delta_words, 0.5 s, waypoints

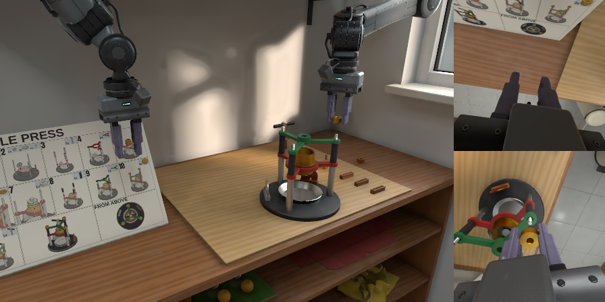R 295 249 894, 0 100 0, 82 0 -57, 27. L -218 267 709, 0 100 0, 86 0 51, 30. Base. Camera 505, 0 36 93, 100 1 0

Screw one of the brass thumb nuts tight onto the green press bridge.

R right 2 down 33 tipaway 0 close 27 L right 0 B500500500
